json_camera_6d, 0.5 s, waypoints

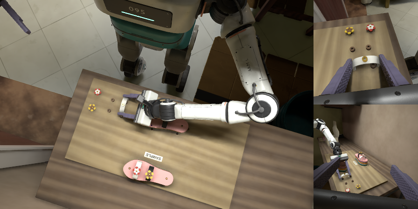R -464 -189 780, 65 76 5, -76 65 0, 128. L -138 3 1043, -69 -7 72, 26 -95 16, 67. Base. Camera 1072, -1 -16 -99
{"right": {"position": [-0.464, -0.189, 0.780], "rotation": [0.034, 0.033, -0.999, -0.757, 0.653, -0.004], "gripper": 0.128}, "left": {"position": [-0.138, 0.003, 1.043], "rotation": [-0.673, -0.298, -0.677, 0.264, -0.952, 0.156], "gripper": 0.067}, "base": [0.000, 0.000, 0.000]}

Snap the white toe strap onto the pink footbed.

{"right": {"position": [-0.464, -0.189, 0.780], "rotation": [0.034, 0.033, -0.999, -0.757, 0.653, -0.004], "gripper": 0.128}, "left": {"position": [-0.136, 0.002, 1.030], "rotation": [-0.673, -0.298, -0.677, 0.265, -0.952, 0.156], "gripper": 0.057}, "base": [0.000, 0.000, 0.000]}
